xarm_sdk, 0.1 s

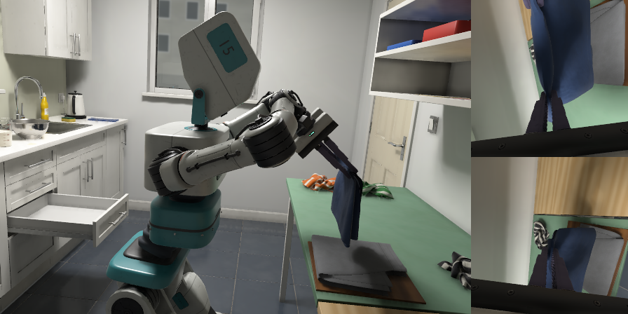R 510 -91 1128, 77 1 -64, -64 0 -77, 10. L 509 91 1128, 77 0 -64, -64 0 -77, 9. Base. Camera 311 -1121 1353, -11 97 -20, 99 13 7
right.set_servo_cartesian([510.4, -91.2, 1127.5, -130.0, 0.1, -89.7])
right.set_gripper_position(64)
left.set_servo_cartesian([508.8, 91.4, 1128.0, -130.1, 0.2, -89.8])
left.set_gripper_position(59)
base.move(0.0, 0.0, 0.0)

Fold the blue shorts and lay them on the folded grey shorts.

right.set_servo_cartesian([516.4, -91.1, 1127.5, -130.0, 0.1, -89.7])
right.set_gripper_position(34)
left.set_servo_cartesian([513.8, 91.7, 1128.0, -130.0, 0.1, -89.7])
left.set_gripper_position(36)
